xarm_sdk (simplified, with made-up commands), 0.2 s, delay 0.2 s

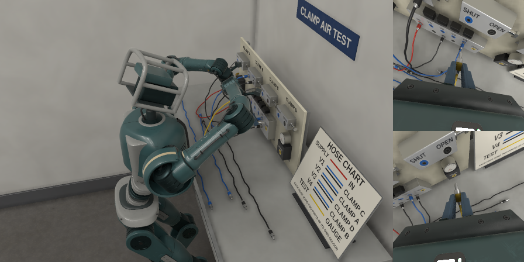R 474 74 276, 50 -12 -86, -23 -97 0, 13. L 474 295 280, 50 11 -86, 22 -98 0, 13. Base. Camera -59 -1251 1228, 16 80 -58, 97 -23 -4
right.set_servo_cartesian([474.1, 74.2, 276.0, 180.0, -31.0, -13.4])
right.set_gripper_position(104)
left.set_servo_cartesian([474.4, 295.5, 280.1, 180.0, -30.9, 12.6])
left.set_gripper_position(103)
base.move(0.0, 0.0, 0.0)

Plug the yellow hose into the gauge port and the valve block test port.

right.set_servo_cartesian([490.9, 73.6, 194.2, 179.9, -31.0, -5.1])
right.set_gripper_position(0)
left.set_servo_cartesian([492.4, 254.8, 204.9, 180.1, -30.9, 4.0])
left.set_gripper_position(2)
